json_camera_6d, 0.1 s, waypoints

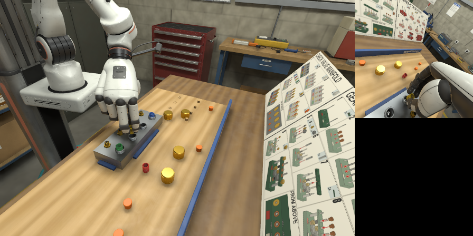R -144 21 565, -6 82 58, 13 58 -81, 9, tips 22 51 176, 34 80 178, 9 82 177, -15 61 79, -31 60 72. Base. Camera 454, 6 -81 -58
{"arm": {"position": [-0.144, 0.021, 0.565], "rotation": [0.989, -0.027, 0.143, 0.132, 0.578, -0.805], "gripper": 0.009, "thumb": [0.022, 0.051, 0.176], "index": [0.034, 0.080, 0.178], "middle": [0.009, 0.082, 0.177], "ring": [-0.015, 0.061, 0.079], "little": [-0.031, 0.060, 0.072]}, "base": [0.000, 0.000, 0.000]}

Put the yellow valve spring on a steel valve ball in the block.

{"arm": {"position": [-0.144, 0.029, 0.570], "rotation": [0.988, -0.036, 0.151, 0.144, 0.577, -0.804], "gripper": 0.000, "thumb": [0.022, 0.060, 0.174], "index": [0.033, 0.076, 0.176], "middle": [0.008, 0.078, 0.176], "ring": [-0.015, 0.062, 0.079], "little": [-0.030, 0.059, 0.073]}, "base": [0.000, 0.000, 0.000]}
